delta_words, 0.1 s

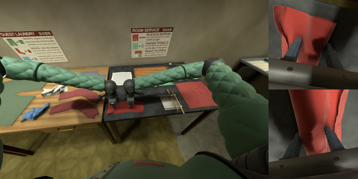R -29 615 421, 0 100 -1, 11 -1 -99, 52. L -156 615 412, 0 100 0, -11 0 99, 51. Base. Head -7 46. Camera 1431, 0 72 69, 100 0 0

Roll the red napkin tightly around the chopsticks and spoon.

R up 1 close 3 L right 1 tipaway 0 close 2 B500500500 E500500
